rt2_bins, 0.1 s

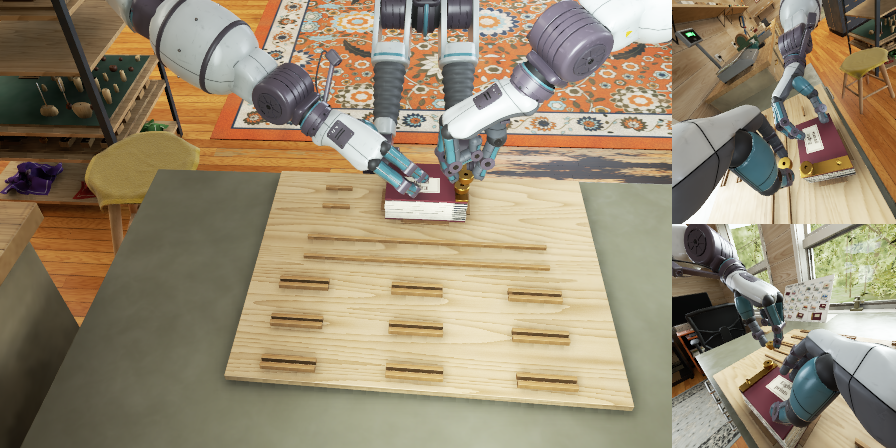R 598 -32 86, -21 69 -70, 89 43 16, 50, tips 21 23 153, 30 93 154, 6 94 155. L 654 62 132, 1 0 -100, -25 97 0, 8, tips 21 -38 153, 23 -79 155, 9 -55 78. Base. Camera 1431 -30 772, -71 -11 -70, -11 99 -5

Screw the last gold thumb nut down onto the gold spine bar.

0 128 128 128 128 128 128 137 128 128 128 128 128 128 128 128 128 111 128 124 128 128 128 255 128 128 128 128 128 128 128 128 128 128 128 128
